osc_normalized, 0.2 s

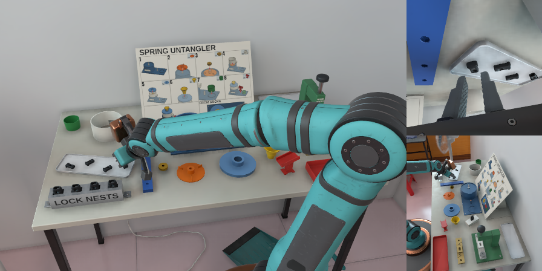R 526 275 41, 61 23 -75, -35 94 0, 21. Base. Camera -351 371 771, 74 -30 -60, -38 -93 0

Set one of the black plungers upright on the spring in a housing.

[0.006, 0.006, -0.053, -0.001, 0.000, 0.016, 0.62, 0.000, 0.000, 0.000]
